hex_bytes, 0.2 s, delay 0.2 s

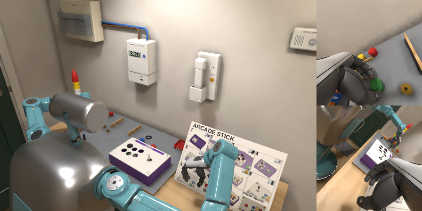R 134 699 677, 0 100 0, -77 0 64, 38, tips 16 20 124, 24 73 125, 7 73 125. L -412 789 1327, 0 100 0, -15 0 -99, 38, tips 15 -20 124, 24 -74 125, 6 -74 125. Base. Camera 842, 0 46 89, 100 1 0

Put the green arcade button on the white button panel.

8008008008008008009CC800800800800800800800800800808805814800800800998800800800800800800800800800800800800
